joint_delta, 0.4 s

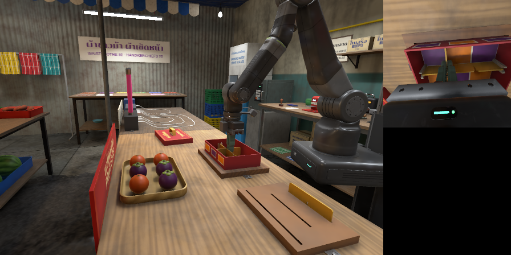R joints -12 39 106 0 35 -9, 465 18 40, 0 0 -100, -35 94 0, 2. Torso joints 444. Base. Camera 569 815 316, 6 -97 -24, -100 -7 1

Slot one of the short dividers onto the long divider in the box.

R500502499500499500514 B500500500
